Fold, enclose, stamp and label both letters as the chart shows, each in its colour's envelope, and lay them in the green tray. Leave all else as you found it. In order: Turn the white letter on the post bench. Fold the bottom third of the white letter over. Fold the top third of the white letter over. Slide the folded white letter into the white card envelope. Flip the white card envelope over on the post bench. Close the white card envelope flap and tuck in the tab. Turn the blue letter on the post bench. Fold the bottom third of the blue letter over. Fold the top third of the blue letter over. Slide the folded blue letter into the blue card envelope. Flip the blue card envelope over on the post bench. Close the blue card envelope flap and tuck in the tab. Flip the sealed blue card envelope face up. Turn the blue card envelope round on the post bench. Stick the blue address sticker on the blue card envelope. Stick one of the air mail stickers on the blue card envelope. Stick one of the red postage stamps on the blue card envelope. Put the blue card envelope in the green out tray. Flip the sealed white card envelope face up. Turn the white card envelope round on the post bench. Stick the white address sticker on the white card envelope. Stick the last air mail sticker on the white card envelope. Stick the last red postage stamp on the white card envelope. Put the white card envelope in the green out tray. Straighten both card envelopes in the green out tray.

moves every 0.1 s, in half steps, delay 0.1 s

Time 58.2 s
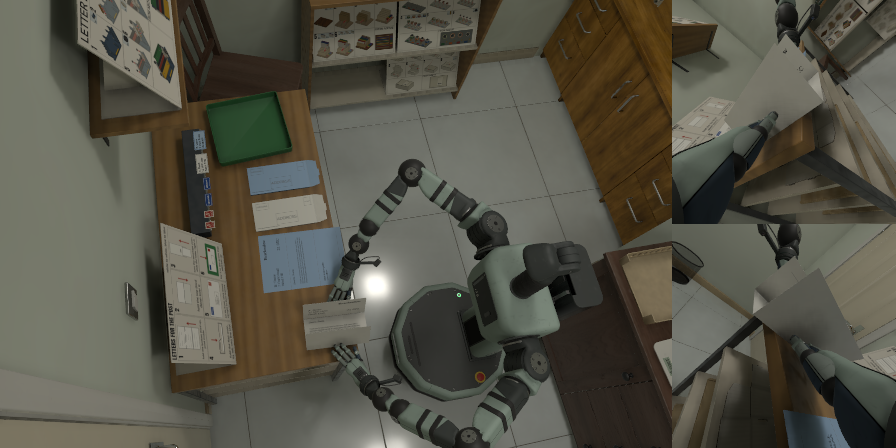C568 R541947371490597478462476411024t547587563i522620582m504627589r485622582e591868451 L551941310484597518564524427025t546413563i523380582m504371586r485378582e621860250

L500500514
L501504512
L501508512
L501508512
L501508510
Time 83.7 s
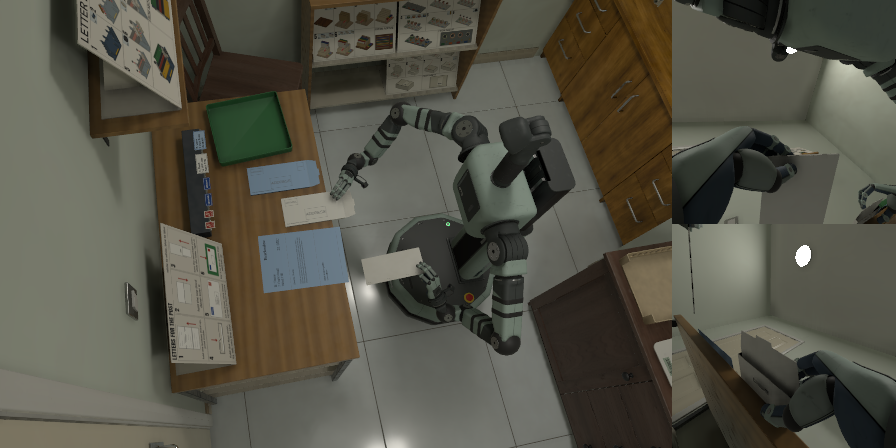C568 R534940459445524420508406466028t512519605i518560605m504560605r489560602e593912536 L607930393433500575500600500000t513460602i520449605m505450605r492464547e670912327

Ri500495500r500494500
Rt500505500i500495500m500494500r500494500
Rt500504500i500495500m500494500r500494500
Rt500505500i500495500m500494500r500494500
Rt500505500i500494500m500494500r500494500
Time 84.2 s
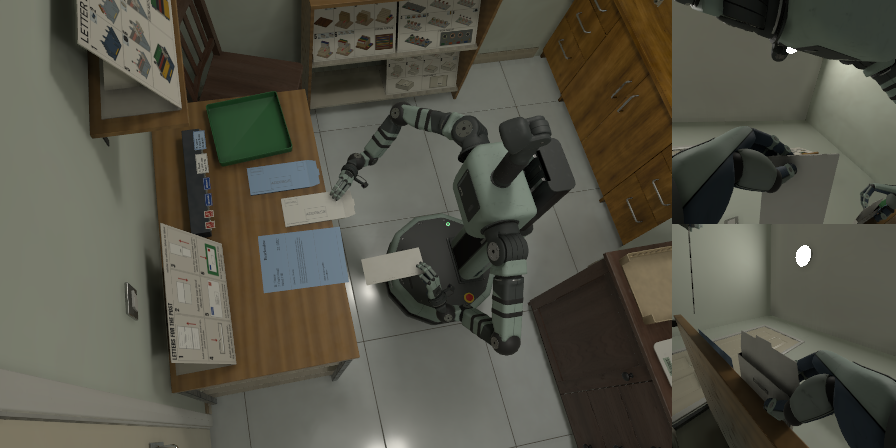C568 R534940459445524420508406466013t513526605i518553606m504552606r489552602e593912536 L607930393433500575500600500000t513460602i520449605m505450605r492464547e670912327

Rt500505500i500494500m500494500r500494500 Lt500494498i499506498
Rt500505500i500494500m500494500r500494500
Rt500502499i500498499m500498499r500494500
Rt501512496i499493497m500498498
Rt502521491i499488494m500495496
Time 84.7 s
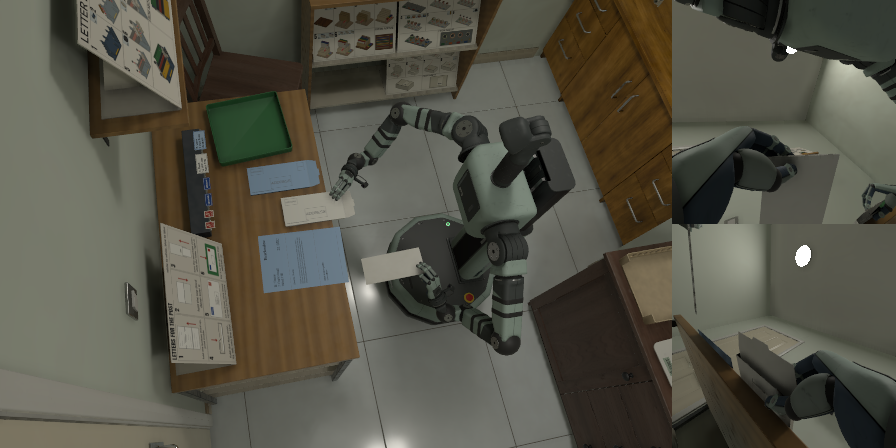C568 R534940459445524420508406466006t513529605i518549606m504546606r489543603e593912536 L607930393433500575500600500000t513460602i520450604m505450605r492464547e670912327

Rt503526488i499485493m500493496
R502500500
Ri499484494r501495498
Rt502523489
hold
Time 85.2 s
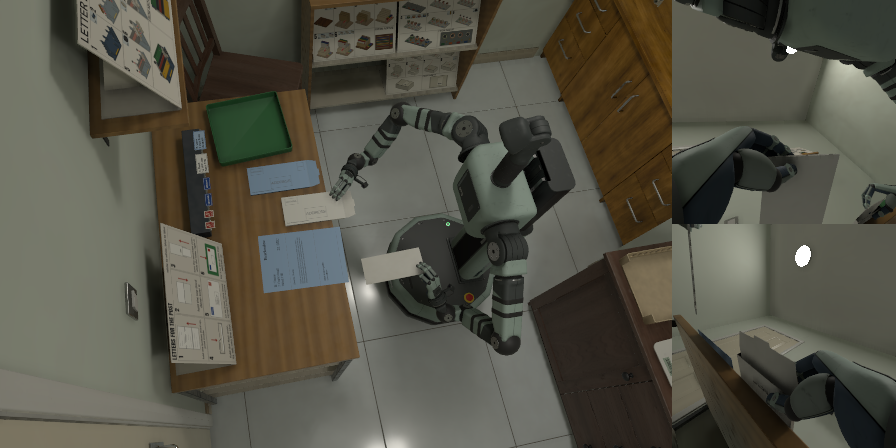C568 R534940459445524420508406467003t514532604i519548606m503545605r489541602e593912536 L607930393433500575500600500000t513460602i520450604m505450605r492464547e670912327

R502496500t501524489i497484493r501497499
R502480500
R502462500504500501500
R501446496518500503500
R501438494533500507500
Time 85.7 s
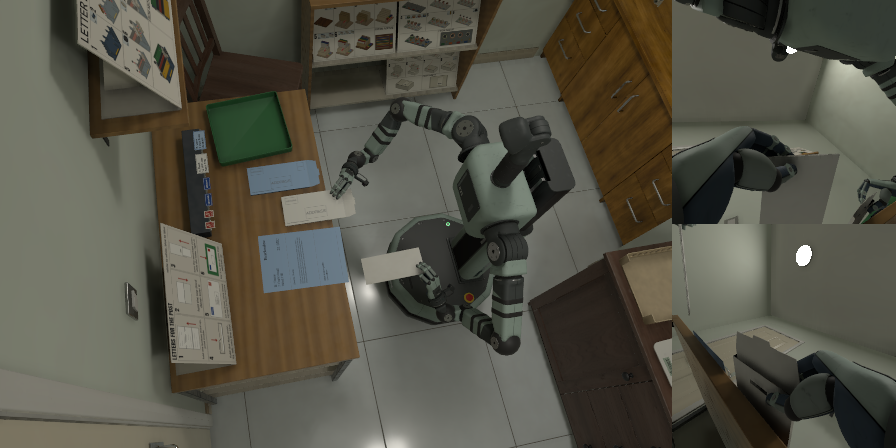C568 R534935459445526421508407464002t514532604i519548606m503545605r490541603e592908539 L607930393433500575500600500000t513460602i520450604m505450605r492464547e670912327

R505444495545500511500
R507456493549500511500
R506464489551500512500
R504468486551500512500t500523489m501495498r500497498
R506470487553500510500e514440516 Lt500493497
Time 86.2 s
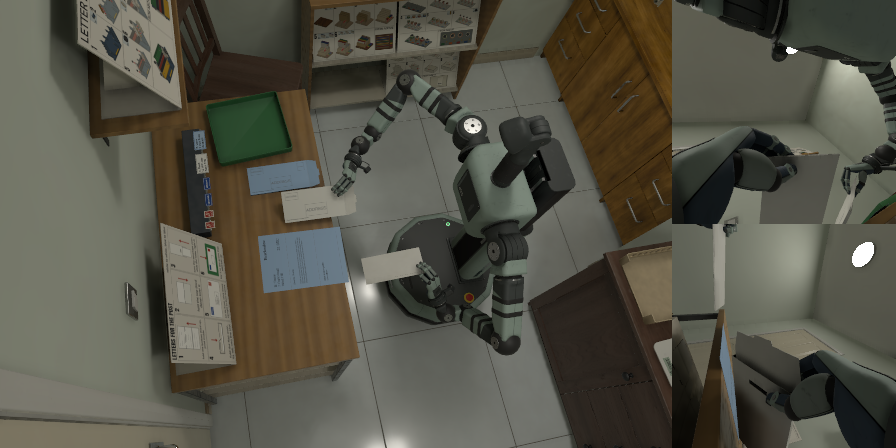C568 R534923456440553440516435426002t514532604i519548606m503545605r490541603e595880551 L607930393433500575500600500000t513460602i520450604m505450605r492464547e670912327

R506474485555500510500e509446507
R506480485553500512500
R506488485549500509500t500523489r501495497
R505490482553500508500
R507492483557500508500
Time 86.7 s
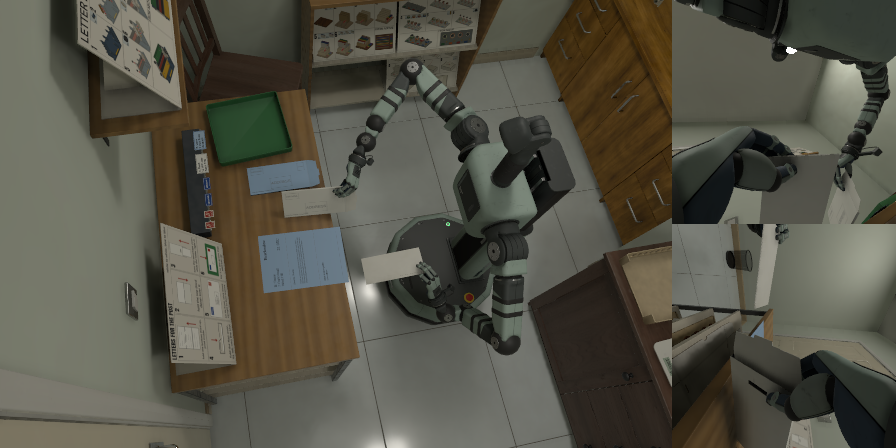C568 R535919454435569468520475405002t514532604i519548606m504545605r489542602e594869551 L607930393433500575500600500000t513460602i520450604m505450605r492464547e670912327

R507496483555500508500
R506500485552500506500
R504504484552500504500
R504508484554498502500e466436400
R504510484554496502500e471444393
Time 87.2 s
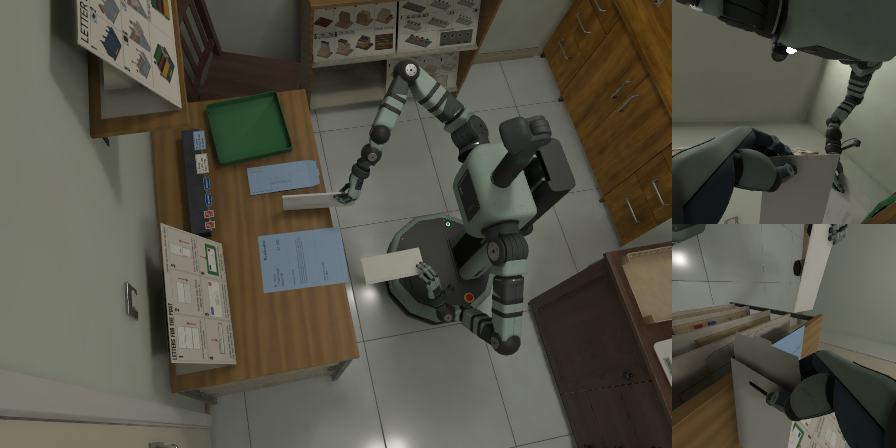C568 R535919450431572507522530407002t514532604i519548606m504545605r489541602e583846528 L607930393433500575500600500000t513460602i520450604m505450605r492464547e670912327

R504514484554496502500e477452383
R504518486552496502500t499523489i497483492
R505524491553496500500
R503534494555494500500
R501542494557492500500
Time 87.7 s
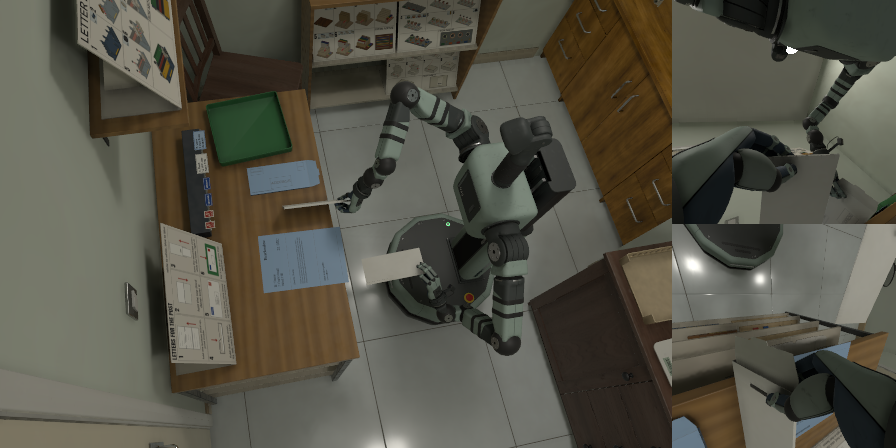C568 R536923446428559536525571434002t514532604i520547605m504544605r489540601e579837496 L607930393433500575500600500000t513460602i520450604m505450605r492464547e670912327

R501552494559492499500
R503554494557490498500
R505550495538492500500e503550410
R504546499520496501500r502493497
R501540504
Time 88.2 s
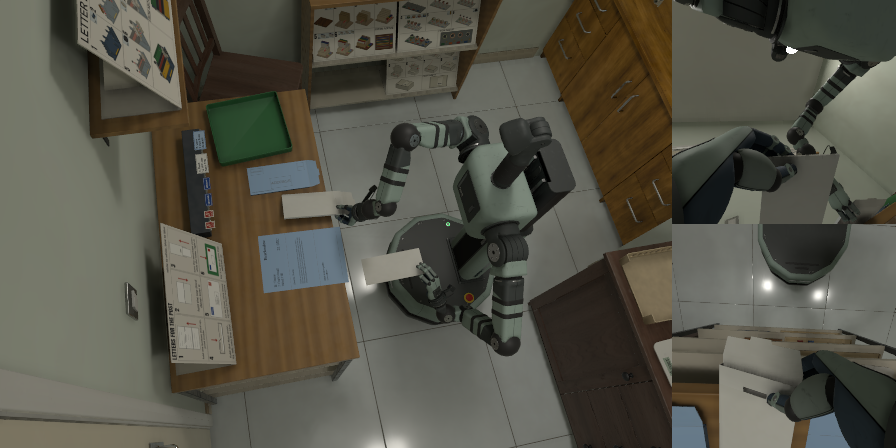C568 R537935445425541552529591470002t513532604i520547605m504546606r488544603e581844470 L607930392433500575500600500000t513460602i520450604m505450605r492464547e670912327

R501530504t500522490r503490495
R502516502
Rt502522490i497486493m500493496r502487493
hold
Rt504523490
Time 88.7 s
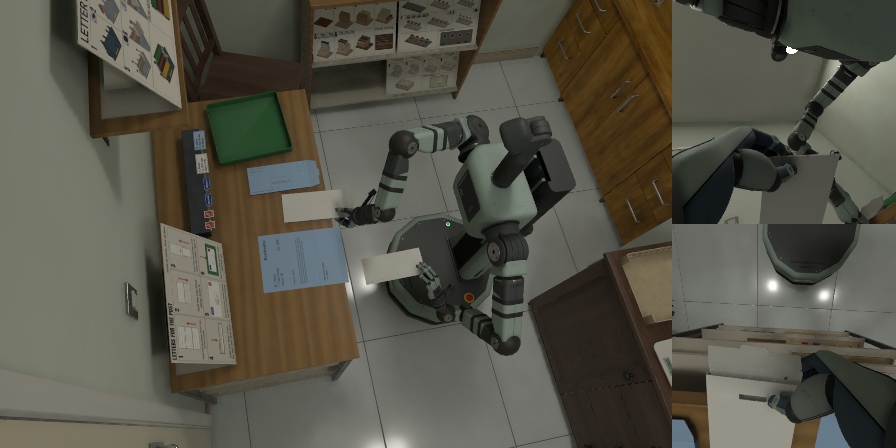C568 R537940445425539553529592472002t511531604i521545605m504546606r488547604e580850466 L607930393433500575500600500000t513460602i520450604m505450605r492464547e670912327

hold
Rt504521492m500495497r503489495
Rt501509497i497495498m500498499r502495498
Rt499500500i500501500m500501500r500501500
hold
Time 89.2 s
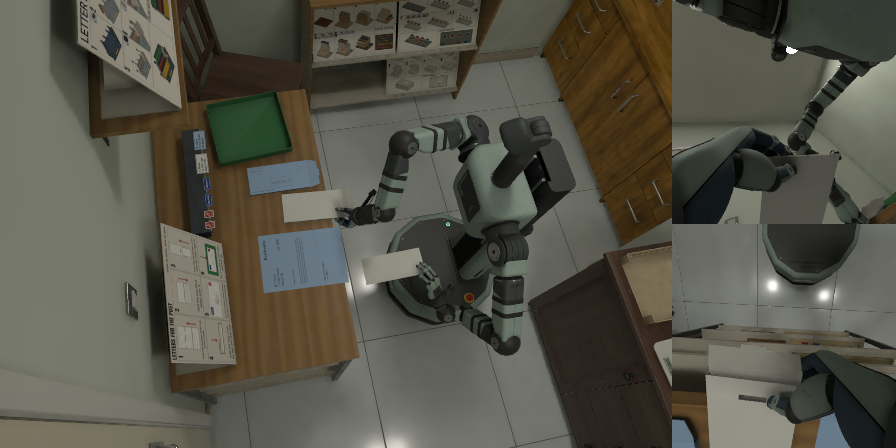C568 R537940445425540552529592472004t511529604i521545605m504547606r488547604e580850466 L607930393433500575500600500000t513460602i520450604m505450605r492464547e670912327

Rt500499500i501501500m500501500r500501500
Rm500501500
Rt501499500i500503500m500503500r500502499
R502498502500500500500t501495500i500507500m500507500r500508500
Rt502491500i499512500m500510500r501509498 Lt501492497
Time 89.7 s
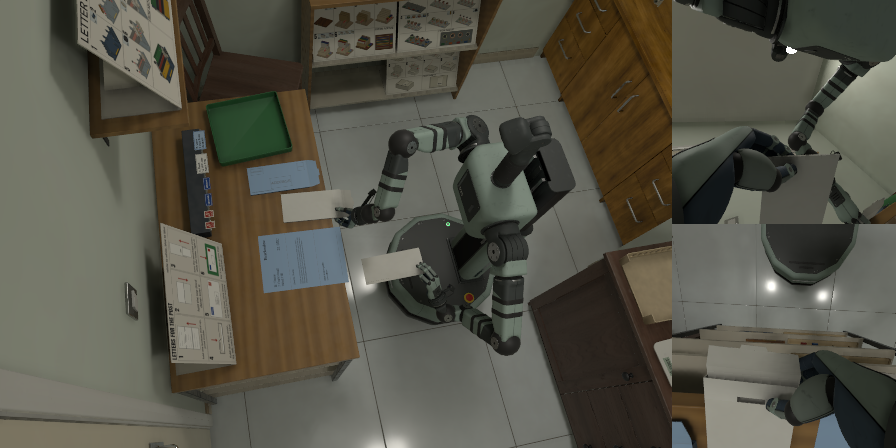C568 R537940445425540552529591471009t510527604i522548605m504549606r488549604e580849466 L607930393433500575500600500000t513460602i520450604m505450605r492464547e670912327

Rt502488499i499513500m500512499r501510498
Rt501492500i497509501r501507498
Rt501497500r501506499
Ri497502500r501503500
hold
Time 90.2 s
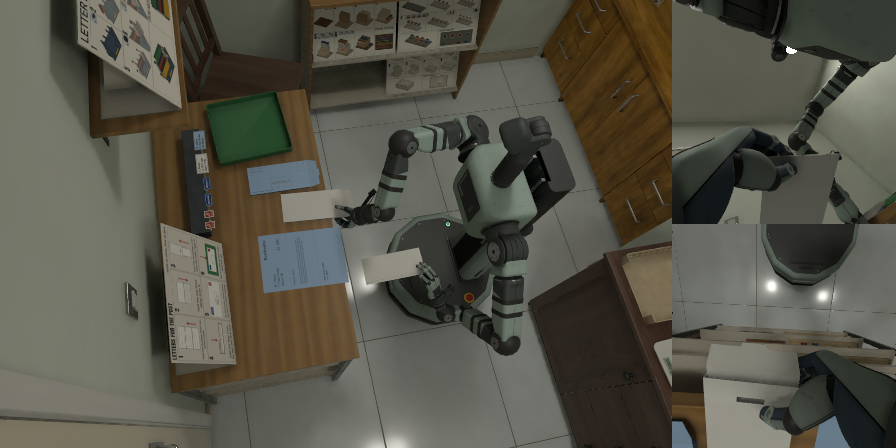C568 R537940445425540552529591471032t513517604i518562605m504562605r490562602e580849466 L607930393433500575500600500000t513460602i520449605m505450605r492464547e670912327

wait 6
R502500500
R513500494
R531500484
R546498472
R558496466
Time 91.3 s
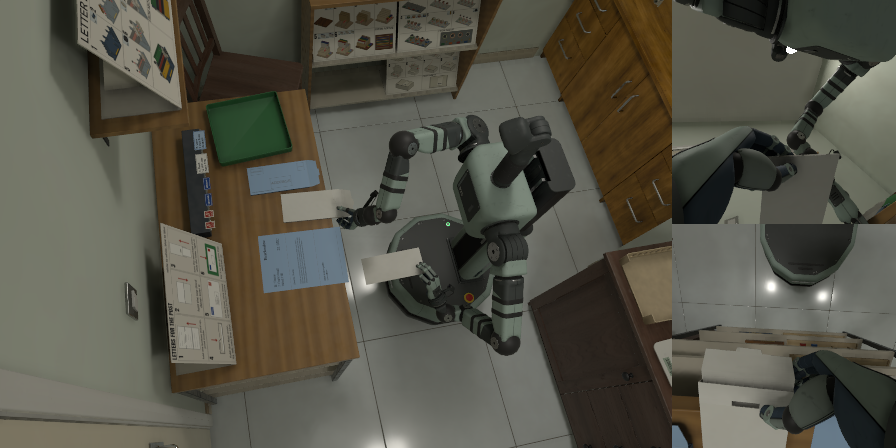C568 R541940442425540552529591471032t513517604i518562605m504562605r490562602e581849463 L607930393433500575500600500000t513460602i520449605m505450605r492464547e670912327

R559478468492506499500
R554456474484512496500
R536432489473520492500e497456548
R519420505463528489500e487452585
R496436526455534487500e478466610
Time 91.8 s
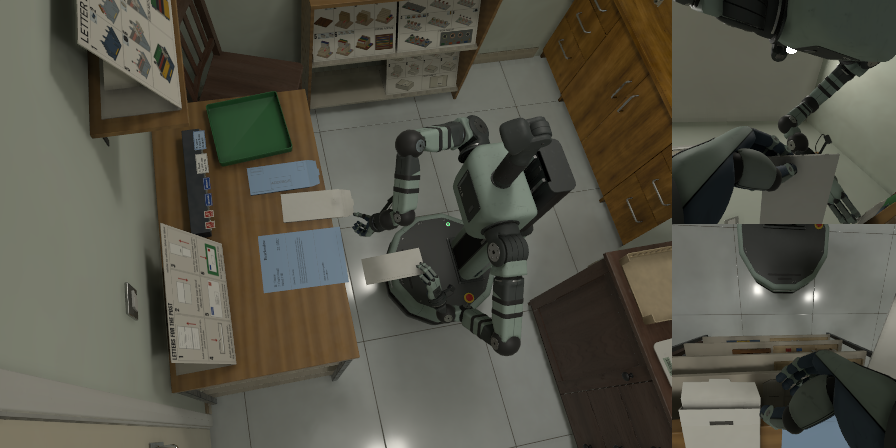C568 R553932435431549553529586459032t513517604i518562605m504562605r490562602e583842466 L607930393433500575500600500000t513460602i520449605m505450605r492464547e670912327

R477462543451538487500e473488629
R466484554449538487500e473512640
R459494557449538487500e481528641
R457498560450538485500e492540638
R458500563450538485500e505548634
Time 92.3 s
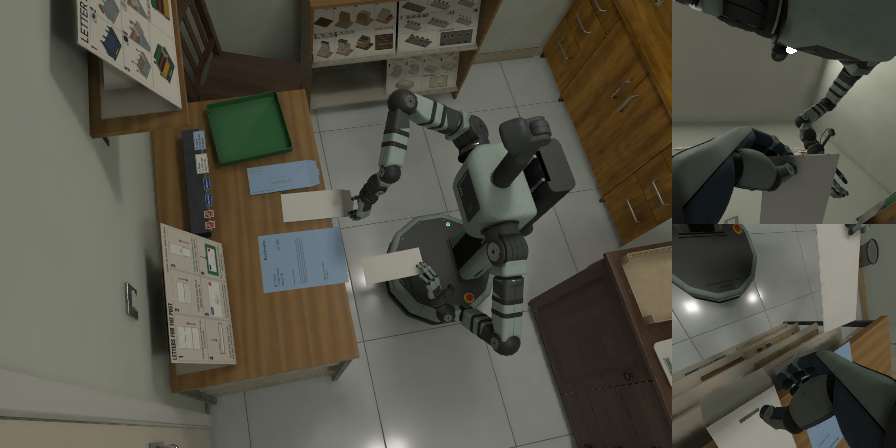C568 R547923447459581542513551415032t513517604i518562605m504562605r490562602e578843509 L607930393433500575500600500000t513460602i520449605m505450605r492464547e670912327

R458500563451538487500e518552628
R458500563451538487500
R458500563449538486500
R458500563449538487500
R460502563451538487500
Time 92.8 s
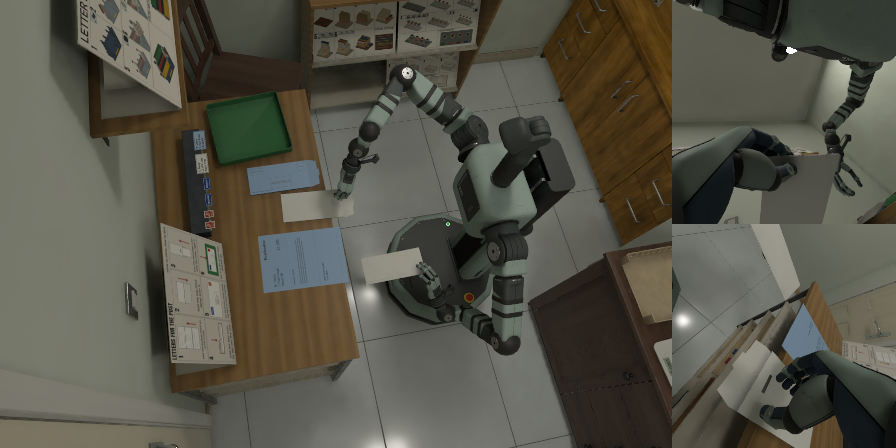C568 R537924462479597514486511402032t513517604i518562605m504562605r490562602e584855534 L607930393433500575500600500000t513460602i520449605m505450605r492464547e670912327

R463502561453538487500
R470502550461530490500
R479502535471522494500
R489500519484512496500
hold
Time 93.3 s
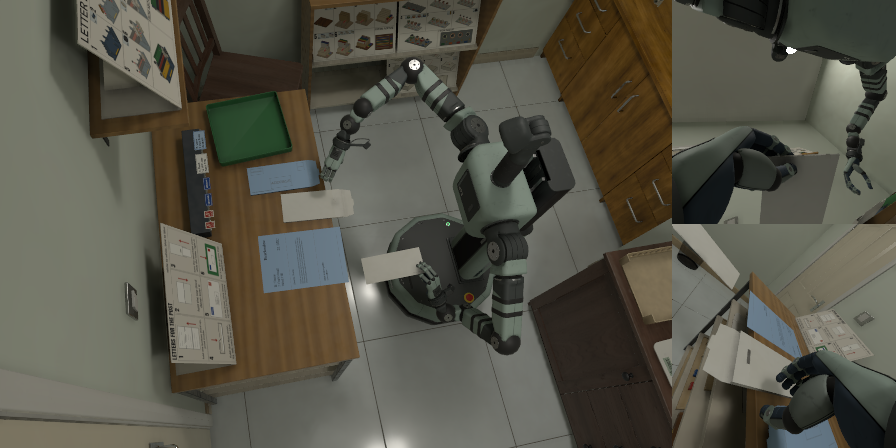C568 R528925475489597480455477414032t513517604i518562605m504562605r490562602e595867551 L607930393433500575500600500000t513460602i520449605m505450605r492464547e670912327

hold
hold
R502500500
hold
Rt502501500i500502500
Rt519510500i500510501m499507502r500502501
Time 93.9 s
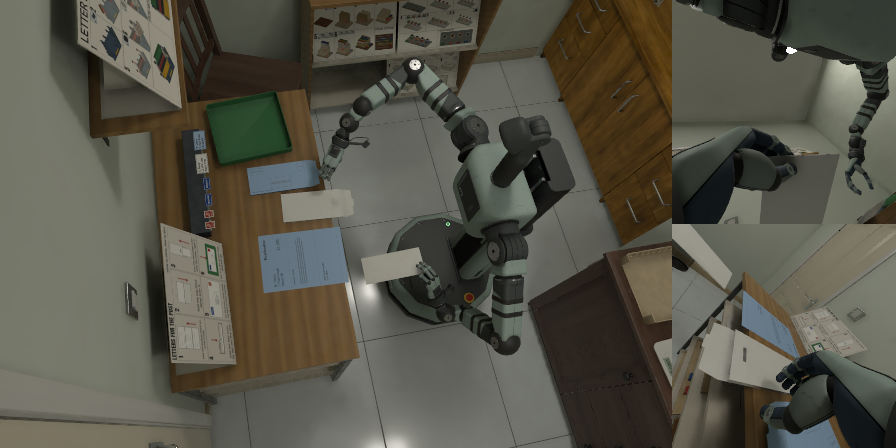C568 R527925476489597479455476414033t513517604i518562605m504562605r490562602e595867551 L607930393433500575500600500000t513460602i520449605m505450605r492464547e670912327

Rt538527491i502536494m499527503r499516501
Rt542544477i504547485m500545496r497536496
Rt525554464i504543480m500556481r496548486
Rt499549464i503527480m501538482r497539483
Rt490531477m500522484
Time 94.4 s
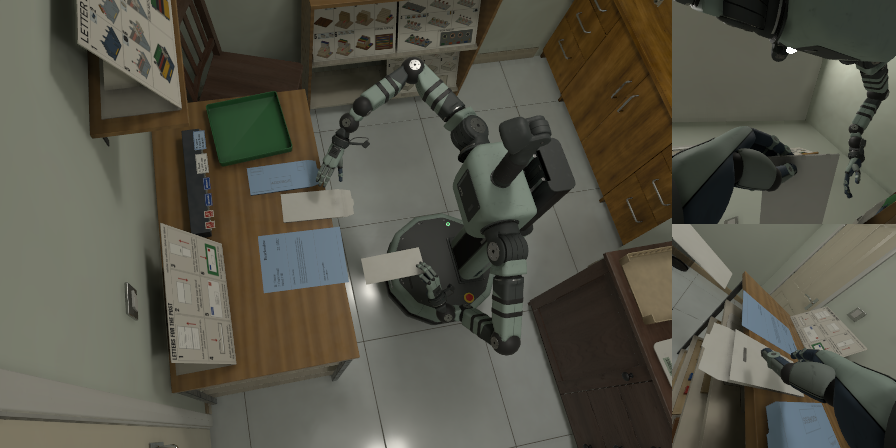C568 R527925476489597479455476414036t560564579i521612591m503614598r487603596e595867551 L607930393433500575500600500000t513460602i520449605m505450605r492464547e670912327

Rt489515488m500509491r500509493
Rt494505497i500503497m500505495r500506495
R498502498t496502500r500505496 L501500506
R489512490r499504496 L500500524502500502500
R478528483 L500500544504500503500
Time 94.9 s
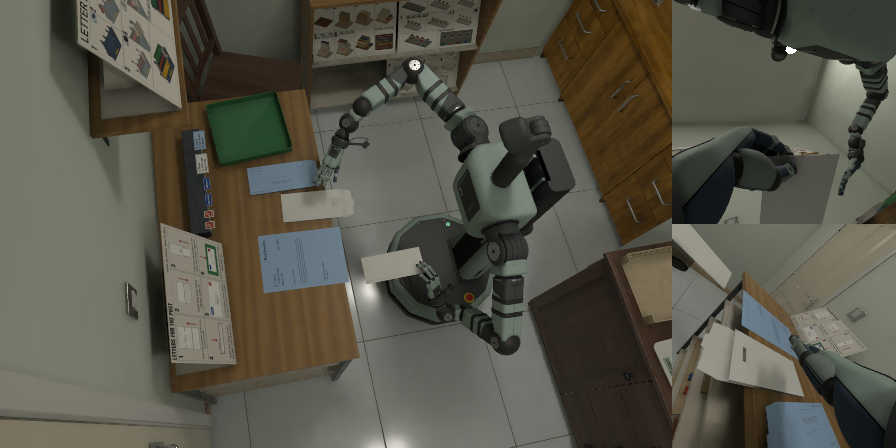C568 R526926475489597479455476414025t547587563i522621581m503629586r486622583e593867550 L607930395433499575500600501000t513460602i520449605m505450605r492464547e670913327

R465542475502500500500r500502498 L499500563505500505500
R458550470504500499500t501500499 L499502575505502505500
R458552470 L499502579505502505500
R464548472t500500499 L499502579505500505500e479544535
R476538482502502500500e474526468 L498502581505500505500e480546540
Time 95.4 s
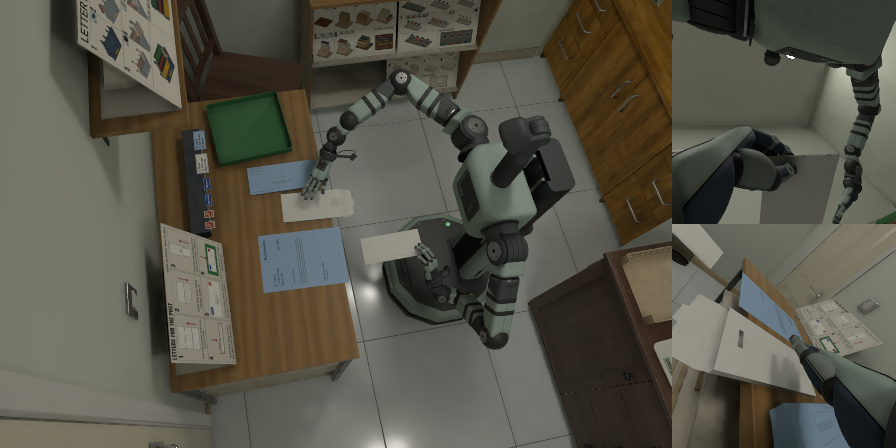C568 R515940467490598481455479414025t547587562i522621581m503629586r485623580e582871538 L606931415434492575496600506000t513460602i520449605m505450605r492464547e664924335

R489530492r500499500 L500502581505502505500e476544543
R496530497 L500502581505502507500e473544549
R500528498r500499501 L499502579503500507500
R502526500 L497502578503500505500t501491496
R502520500 L499502577505502505500
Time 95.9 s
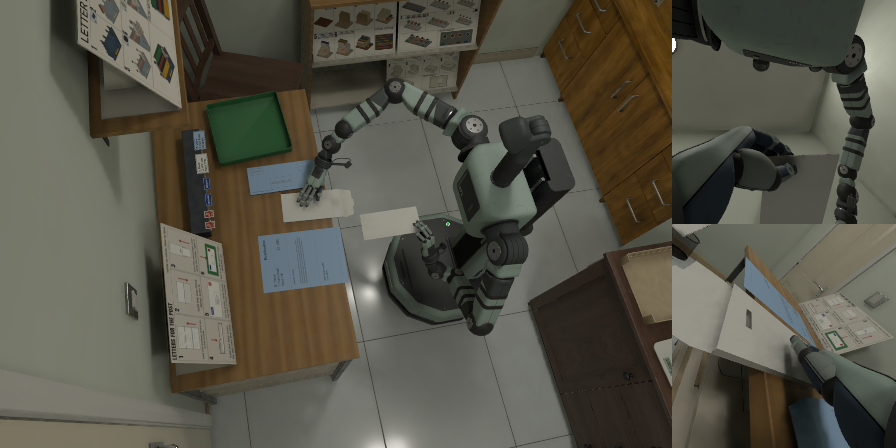C568 R514947466490598482454479414026t546587562i522621581m503629585r485622581e580876535 L606931434435486574491599510000t513460602i520449605m505450605r492464547e659933345

R504514501 L499502579505502505500
L497502578505500505500
Ri501499501r500498502 L491502574505500505500e488530569
Rm500497504 L483502560506502503500
Ri501498502 L467504532
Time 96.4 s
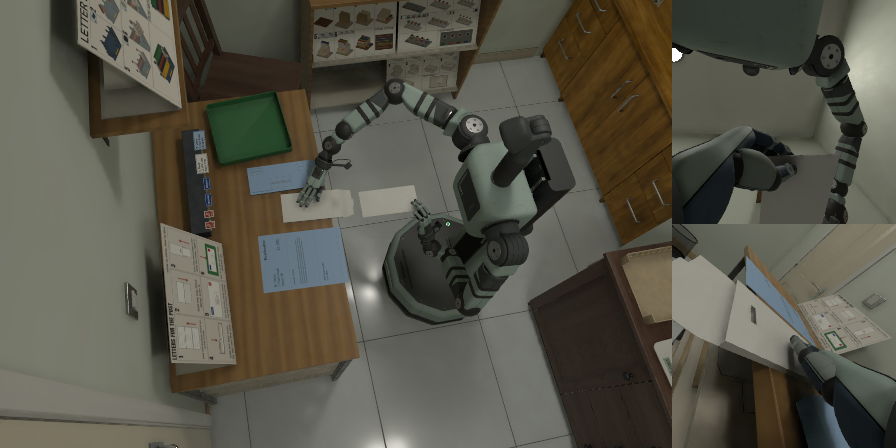C568 R514948466488597480454477414027t547587562i523622579m504631582r485623580e580877535 L603931457436479574486598517000t513459602i520449605m505450605r492464547e652944367

Ri500497503m500496505r499497503 L456508510500500498500
Rm500495506 L456512496501500496500
Ri500497504m500495506 L467518493501500496500
Rm500494507r500497503 L481524495501500496500
Rr500497504 L490526497
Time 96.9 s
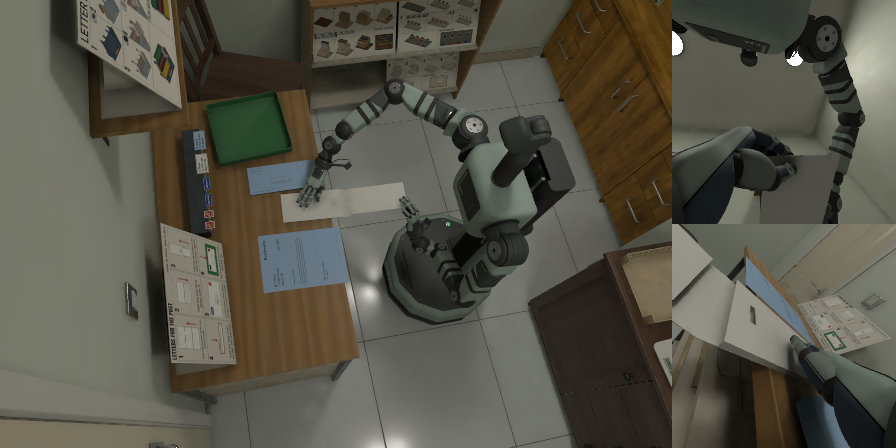C568 R513948466488597480454477414026t547587562i522621580m504631583r485622581e580877535 L594935457436480574489598517000t513459602i520449605m505450605r492464547e650945372

Ri500497503m500494507 L494526497500500498500
Rm500494507 L494520497500498498500
Li498505499m500506497
L500502498500500498500
hold
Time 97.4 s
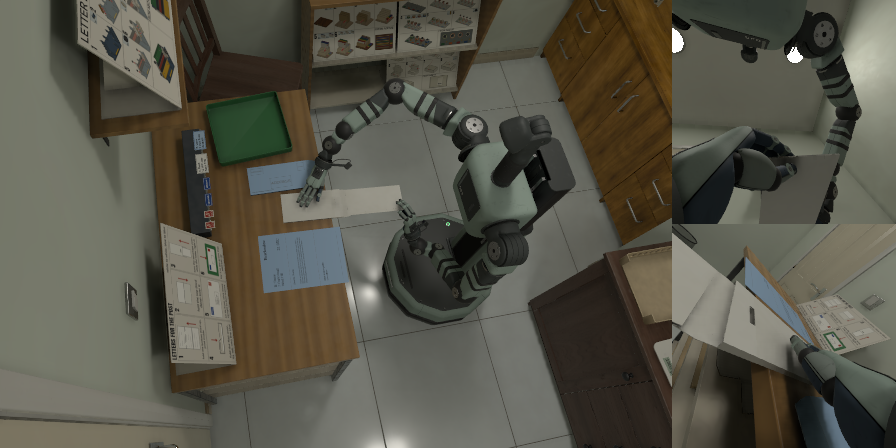C568 R513948466488597479454476414026t547587562i522620581m504630585r485621582e580877535 L592940457435480574490598518000t513459602i519450605m505449605r492464547e652947376

Ri500497503m500495506
hold
Rm500495505
Ri500497504m500493507r499498502 L500498498
hold
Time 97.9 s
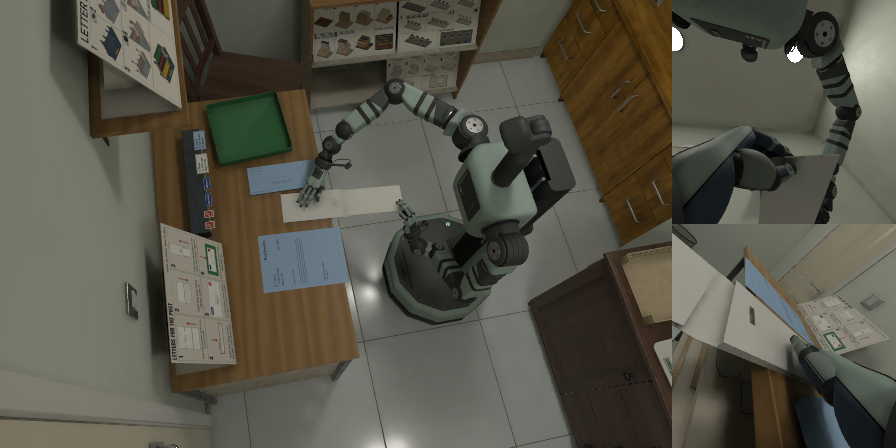C568 R513948466488597479454476414025t547587562i522620581m504630585r485621582e580877535 L592940457435481574491598517000t513459602i519450605m505449605r492464547e652947376

Rm500493506 L500500498
Ri500498503m500493507
Ri501498502r500499501
hold
Ri500495505m500492507 L494500499
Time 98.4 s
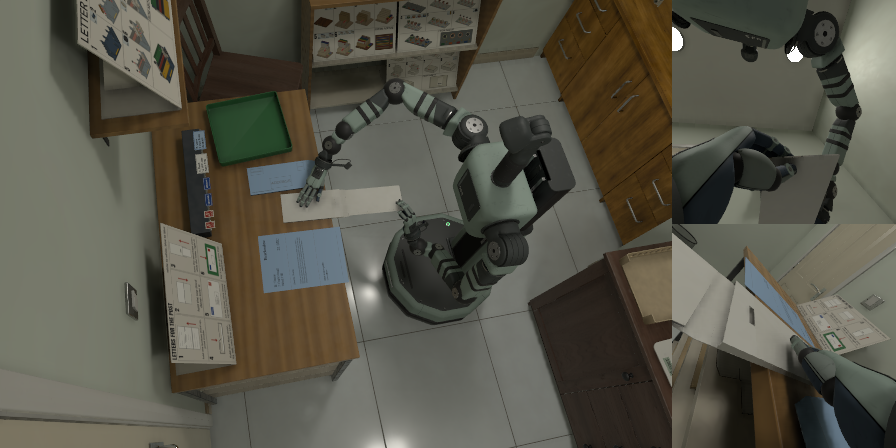C568 R513948466488597479454476414025t547587562i522620582m504629585r485621582e580877535 L592940457435481574491598517000t513459602i519450605m505449605r492464547e652947375

Ri500498501m500492507 L488500498
Rm500492507 L484498498
Ri501500500m500495506 L484498498500498500500
Ri501500499 L484498498
Ri501499499r500501500 L484500498
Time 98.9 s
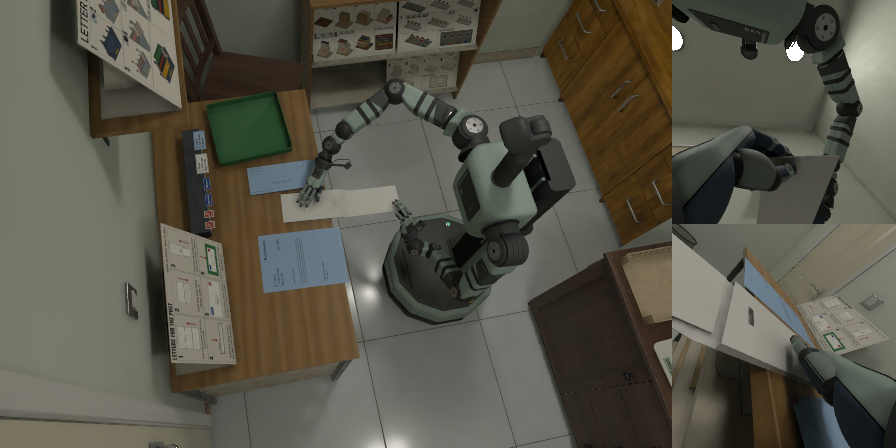C568 R513948466488597479454476414025t547587562i522620583m504629585r485621583e580877535 L588940457435481573490598517000t513459602i519450605m505449605r492464547e650947377

Ri501499499m500493508 L482500497
Ri500499499 L482500495
Ri500499499 L481500493500498502500
Ri501499499m501493507r500499501 L479500495
Ri501499498 L477498495
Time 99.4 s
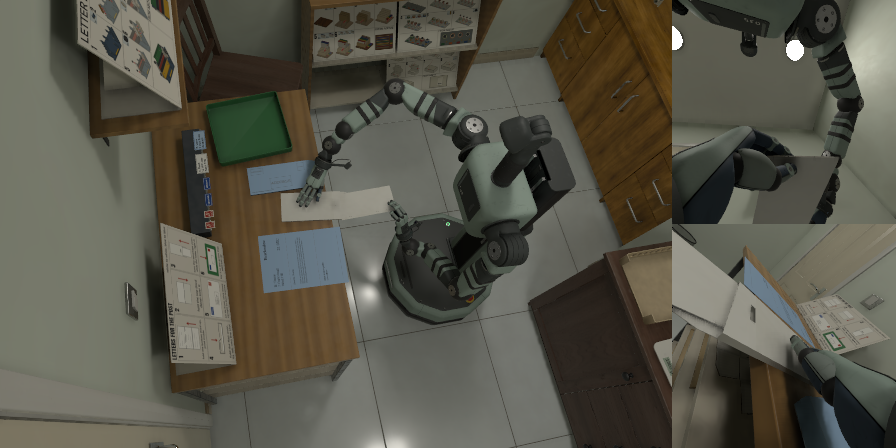C568 R513948466488597479454476415025t547587562i522620582m502629585r485622582e580877535 L583940456435480573489598517000t513459602i519450605m505449605r492464547e648946379

Ri502500497 L479500495
Ri501498499m503492508r501499500 L481500493
Ri501500497r501500500 L483500493
hold
Ri499500500m504491509 L496498499t500492496
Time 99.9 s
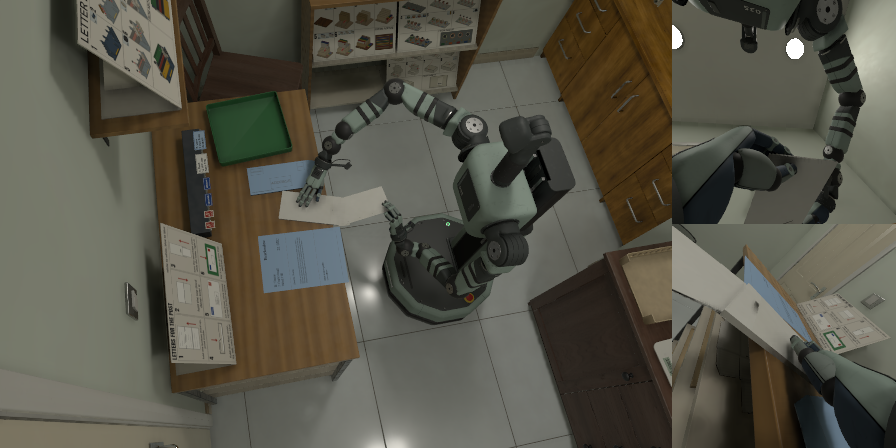C568 R513948466488597480454477414025t547587562i523620579m502630584r485622581e580877535 L579940455435480573489598517000t513460602i519450605m505449605r492464547e646946380

Ri499500502m504490510r500499501
Ri499500503
Rm504489511
Rr500499501 L506498499
Rm504489511 L514498502
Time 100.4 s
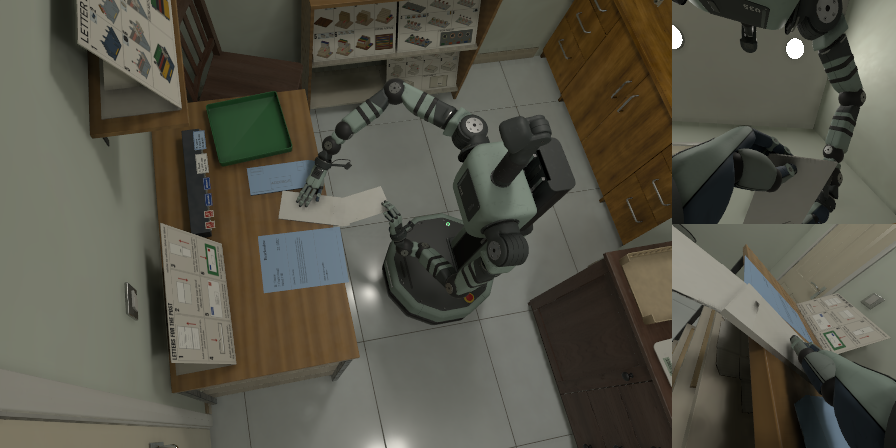C568 R513948466488597480454477415026t547587562i523621580m503630584r485622581e580877535 L579940456434480573489598517000t513460602i519450605m505449605r492464547e646946380

Ri500499502r500498501 L521498507
Rm504489511 L523496509
Rm504489511r499498501 L523496507e513502494
Rm504489511r499500500 L523496507
Rr499501499 L525494508
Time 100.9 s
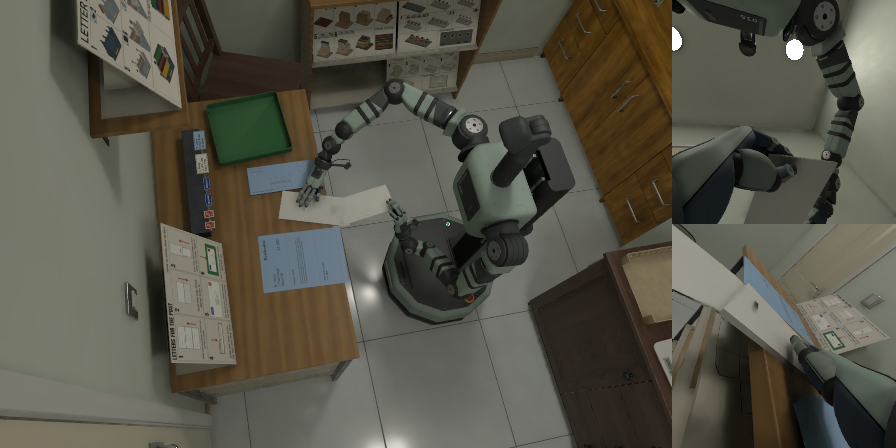C568 R513948466488597480454476415025t547587562i523621581m503629585r485621581e580877535 L584939458434480573490598517000t513460602i518450605m505450605r492464547e648947379

Rm504488511 L527492510
Rr500500501 L529492510
Ri499499501r501499502 L529490510
Rm504488511r501500501 L527482508
L523474507500502502500
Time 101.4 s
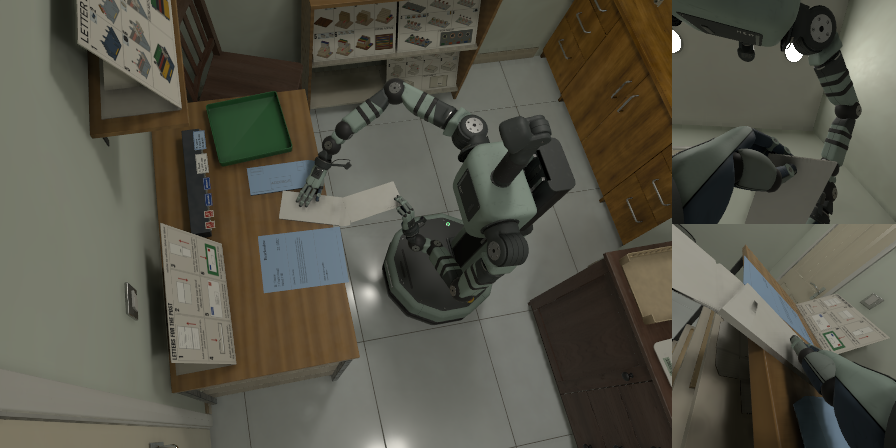C568 R513948466488597479454476415025t547587562i522620581m504629585r485622582e580877535 L592937460434480573490598517000t513460602i518450605m505450605r492464547e650946376

Rm504488511 L519472505
L516474504
L510484501
L504492501
hold
